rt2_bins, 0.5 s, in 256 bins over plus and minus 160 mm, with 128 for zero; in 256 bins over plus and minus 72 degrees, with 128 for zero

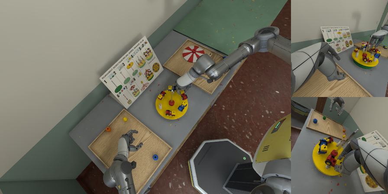R 555 -71 135, 1 4 -100, 49 87 4, 9, tips 15 32 134, 17 65 135, 7 49 68, -11 46 60. L 568 314 173, -15 -64 -75, -89 41 -18, 31, tips 13 -18 134, 17 -84 135, 7 -47 80, -11 -44 71. Base. Camera 340 355 1013, 38 -27 -89, -75 -65 -13

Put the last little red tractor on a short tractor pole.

0 129 128 110 128 128 129 255 128 128 128 128 128 128 128 128 128 128 128 128 128 128 128 128 128 128 177 128 128 128 128 128 128 128 128 128 128 128 128 128 128 128
